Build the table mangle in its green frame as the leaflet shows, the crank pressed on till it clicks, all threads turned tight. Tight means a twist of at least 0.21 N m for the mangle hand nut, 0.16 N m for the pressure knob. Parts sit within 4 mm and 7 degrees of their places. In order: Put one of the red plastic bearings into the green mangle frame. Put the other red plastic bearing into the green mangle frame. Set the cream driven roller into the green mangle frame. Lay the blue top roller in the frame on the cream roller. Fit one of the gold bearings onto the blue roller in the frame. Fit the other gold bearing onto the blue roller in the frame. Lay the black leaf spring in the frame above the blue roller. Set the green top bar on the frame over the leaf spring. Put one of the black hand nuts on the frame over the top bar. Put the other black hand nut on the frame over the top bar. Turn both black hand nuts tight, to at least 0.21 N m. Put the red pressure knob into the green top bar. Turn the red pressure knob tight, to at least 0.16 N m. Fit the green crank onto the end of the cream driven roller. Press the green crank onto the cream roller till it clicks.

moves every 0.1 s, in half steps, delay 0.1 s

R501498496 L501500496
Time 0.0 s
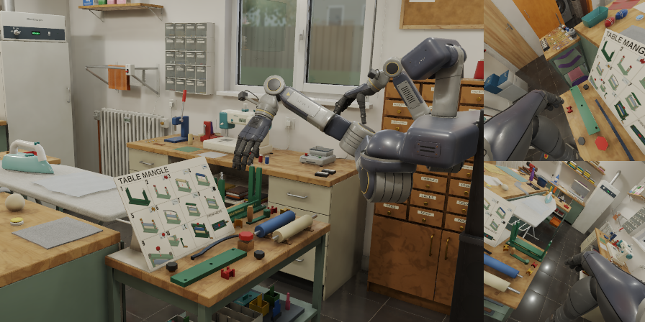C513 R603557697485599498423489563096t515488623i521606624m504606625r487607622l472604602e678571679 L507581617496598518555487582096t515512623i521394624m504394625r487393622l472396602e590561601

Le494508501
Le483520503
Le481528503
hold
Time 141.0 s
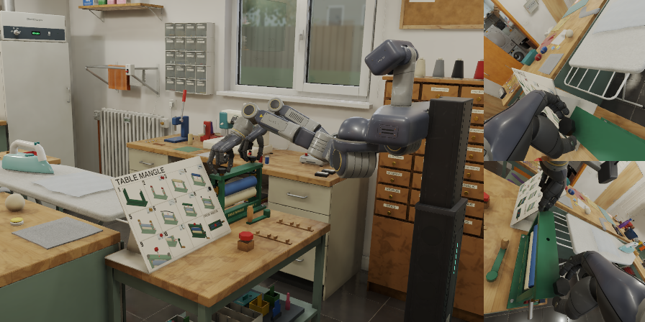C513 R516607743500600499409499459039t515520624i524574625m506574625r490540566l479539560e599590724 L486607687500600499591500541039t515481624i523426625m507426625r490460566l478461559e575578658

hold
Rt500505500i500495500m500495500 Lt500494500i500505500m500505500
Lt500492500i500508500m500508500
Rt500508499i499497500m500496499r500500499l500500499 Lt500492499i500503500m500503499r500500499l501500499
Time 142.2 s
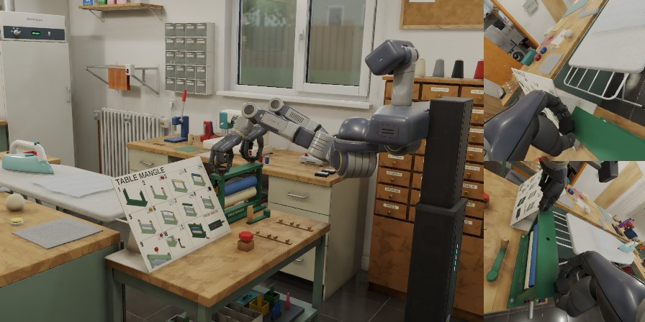C513 R516607743500600500408499460025t516526624i524567625m506566625r490540564l479539558e599590724 L486607687500600499591500540026t515475624i523434625m506433625r490459565l479461559e575578658

R501498496500550498500t502523492i498487496m499488495r500500497l501501497 L500500498502550498500t501485496i499508497m500508497r500500497l501499497
R501498496502584498500t502524492 L501498496502584498500t501482495i499509497m500509497r500500497
R501498496502596500500t503525492r500500497l500500498 L501498496502598500500t502480495m500509497l500500498e530484503
R500498498500598500500t503527491i498486496m500487495r500501497l500500498 L501500496500598502500t502477493i499511497m500511496r500500497l500500498
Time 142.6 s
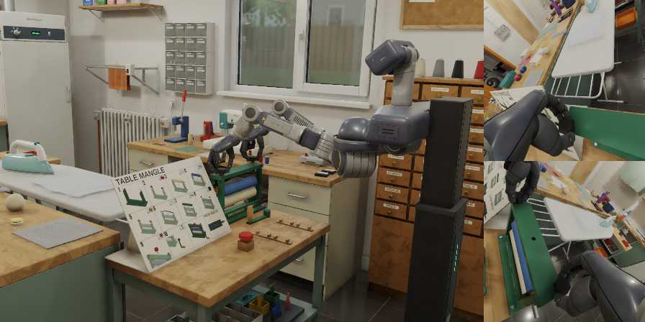C513 R516607743500600500400500501024t514527624i524566625m505565625r490540561l479540555e602597724 L486607687502600500600498498025t515474624i523435625m506434624r490460561l479460555e580578658

R500498498500600500500l500500498e492508489 L501500496500598502500t502474491i499512496m500512495l500500498e476498498
R500498498500602500500r500501498l500501498 L501500496500602500500r500499497l500499498e448510496
R498498498500606500500r500501498 L498500498500608500500t501474491i498514496m499513495l500499498
R498498498500610500500 L498498498502612500500r500499498
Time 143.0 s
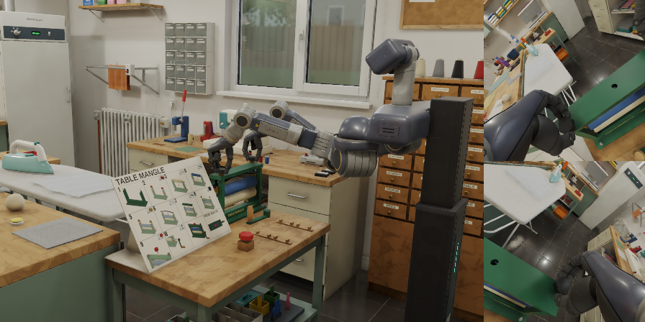C513 R516607743500600499428501569024t514527624i524565625m506565625r490541558l479540552e601600721 L486607687501600499572499431024t516474624i524435625m506434624r490459558l479460553e577576658

R500498498502612500500 L498498498502612500500
R500498498502612498500t505527491r499501499l500501499 L498500498502612498500t500473491i498513496m500512496r500499499l500499499
R500496498500582498500 L499498496502584498500
R500496498500538500500e473470478 L499498496502538500500e462470484
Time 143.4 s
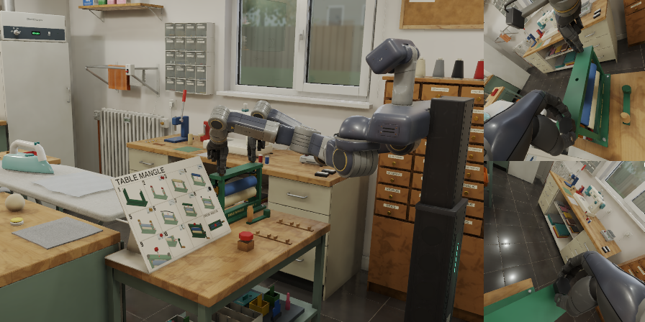C513 R516607743500600500500500600024t513527624i524565625m506565625r490542557l478541551e588592712 L486607687501600500500500400024t517474624i524436625m506436625r490458557l478459551e558572654

Lr499499499
hold
L500498498498500500500
Rt506527491r500501499
Rt504520494i498491497m500491496 Lt498481494i498509497m500508497
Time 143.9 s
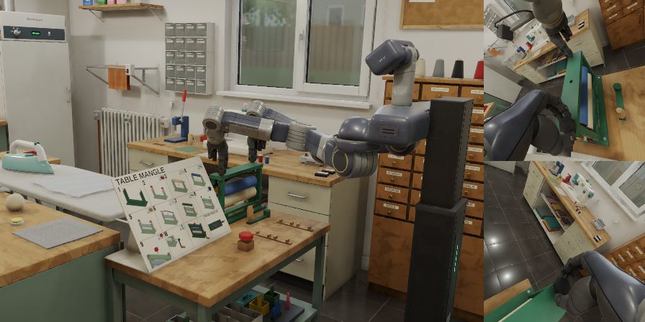C513 R516607743500600500509500600024t514527624i524565625m506565625r490542556l478541551e585589709 L486607687500600500491500400024t517474624i525435625m506435625r490457556l478458551e554568652

R500498498500498500500t501506499i499497499m500497499r500501500 L500500498498498500500t499494499i499503499m500503499
R500498498500494500500t500499500i500501500m500501500r500499500 L500500498498494500500t500501500i500499500m500499500
R500498498500486500500t500498500i500502500m500502500 L500500498498488500500t500502500i500498500m500498500
R500498498500472500500t500497500i500503500m500503500 L500500498498474500500t500503500i500497500m500497500
R500500498498440500500t500496500i500504500m500504500r500500501l500500501 L500500498498440500500t500503500i500495500m500495500r500500501
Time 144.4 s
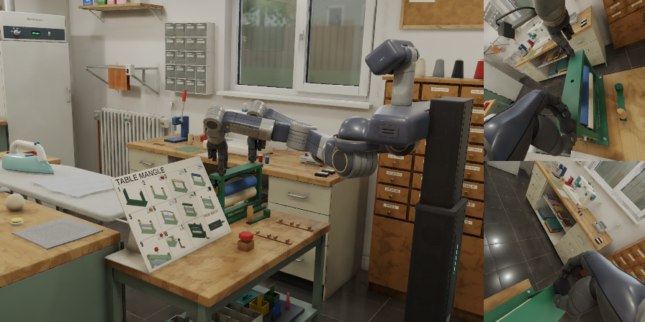C513 R516607743500600500504500600028t513524624i524567625m506567625r490542556l478541551e586590710 L486607687500600500496500400028t518476624i525434625m506434625r490457556l478458551e555568653

R502500498498410500500t501495500i500506500m500507500r500500503e554544545 L502500498498410500500t499505500i500493500m500493500r500501502l500501501e583518525
R506500501500398500500m500505500r500499503l501498505 L507498497500398500500t498503500r500502506l501502505
R506498499500396500500t501499500r500499506l501499503 L506498499500394502500t498501500i499497500r500501504l500501504
R502500498498396500500l501497504 L502500498498396502500l501502504e568538507
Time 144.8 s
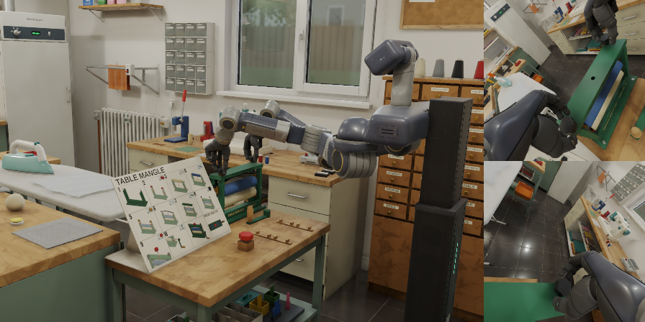C513 R515607743501600500448500585039t514520624i524573625m506574625r490541558l478541553e596598718 L485607687501600500551499414039t517481624i525427625m506427625r490459558l478459553e570572657

R500500498498398502500l501498503 L500500498498400500500r500500502l501502503
R500500498500402502500r500500502 L500500498498402500500l501501503
R500500498500404502500r500500502l500500502 L500500498498402500500r500500502
R500498498500404500500r500500502 L500498498500402502500r500500502e476510498
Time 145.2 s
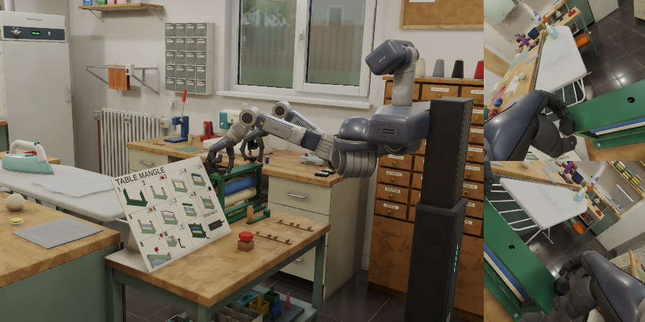C513 R516607743500600500403500526039t515520624i524574625m506574625r490540563l479538557e603600723 L486607687501600500596499473039t516480624i524426625m506426625r490459562l479462557e581580658

R500498498500402500500r500500502 L498498498500402502500r500500502l500500501
R501496496500428502500l500501501 L499498496500428502500r500500502l500500501
R501498494500470502500 L499500494500468500500
hold
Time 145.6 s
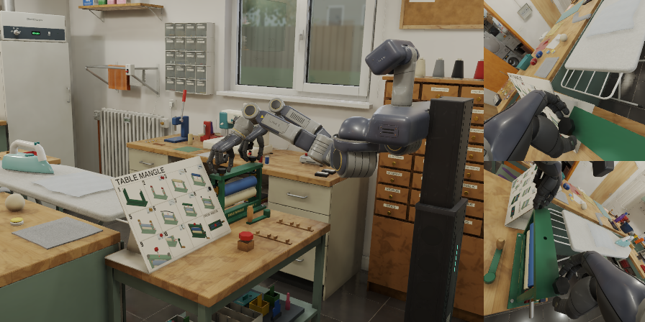C513 R516607744500600500407500462039t515520624i524574625m506574625r490540566l478538559e599590724 L485607687500600499593500538039t516480624i524426625m506426625r490459565l479461559e574580658

Lr500501501
R502498498500500500500
hold
Rt500506500i499494500m500494500 Lt499494500i500506500m500506500
